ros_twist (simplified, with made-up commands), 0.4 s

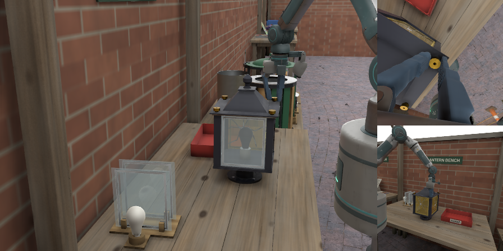R 425 -365 306, 1 1 -100, -91 -41 -1, 22. Base. Camera 166 1273 684, 35 -89 -29, -93 -36 -1

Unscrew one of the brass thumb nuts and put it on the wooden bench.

twist: {linear: {x: 0.002, y: -0.002, z: 0.000}, angular: {x: 0.00, y: 0.00, z: 0.19}}
gripper: {position: 0.033}
cmd_vel: {linear: {x: 0.000, y: 0.000}, angular: {z: 0.000}}
